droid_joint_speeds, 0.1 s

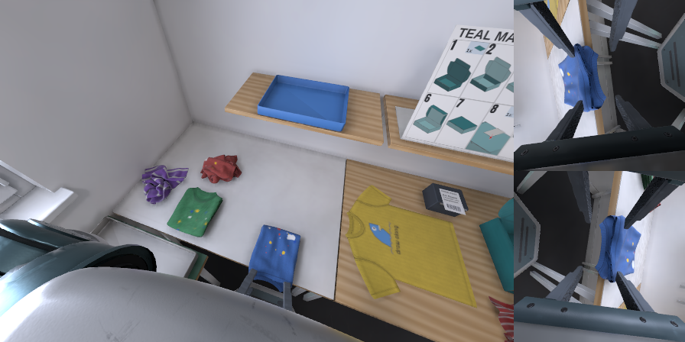R joints 3 27 -105 114 -57 -92 11, 208 -51 790, 80 11 -59, 60 -1 80, 80. L joints 6 30 -108 116 -56 -92 13, 212 76 791, 79 -13 -60, -60 1 -80, 77. Torso joints 876. Base. Head 18 52. Camera 122 23 1594, 58 19 -79, 31 -95 0

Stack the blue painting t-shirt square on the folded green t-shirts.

[0.04, 0.01, 0.03, 0.01, 0.05, 0.03, -0.01, 0.38, 0.02, 0.01, 0.01, -0.03, -0.04, 0.04, 0.05, 0.40, 0.000, 0.000, 0.000, 0.00, 0.00, 0.00]
